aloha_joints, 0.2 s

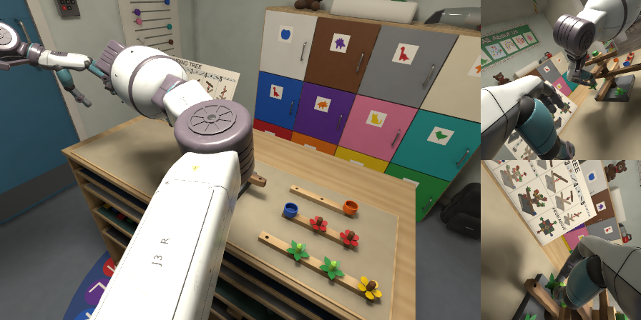R joints 140 -11 -93 62 -122 105 -122, 831 226 179, -2 -51 -86, 100 -4 0, 0, tips 21 42 152, 25 69 155, 9 56 79. L joints 131 83 -78 93 127 -55 -39, 747 488 243, 30 -29 -91, -66 62 -42, 74, tips 22 -11 153, 34 -105 155, 9 -105 155. Torso joints 270. Base. Camera 277 -255 572, 73 34 -59, 46 -88 7
[2.290, 1.446, -1.363, 1.629, 2.218, -0.953, -0.685, 0.62, 0.022, -0.011, 0.153, 0.034, -0.105, 0.155, 0.009, -0.105, 0.155, 2.438, -0.190, -1.616, 1.075, -2.125, 1.826, -2.135, 0.00, 0.021, 0.042, 0.152, 0.025, 0.069, 0.155, 0.009, 0.056, 0.079, 0.270, 0.000, 0.000, 0.000]

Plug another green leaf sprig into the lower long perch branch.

[2.289, 1.446, -1.363, 1.628, 2.218, -0.953, -0.685, 0.62, 0.021, -0.011, 0.153, 0.034, -0.105, 0.155, 0.009, -0.105, 0.155, 2.420, -0.184, -1.634, 1.098, -2.144, 1.811, -2.102, 0.00, 0.023, 0.049, 0.150, 0.026, 0.061, 0.152, 0.009, 0.056, 0.079, 0.269, 0.000, 0.000, 0.000]
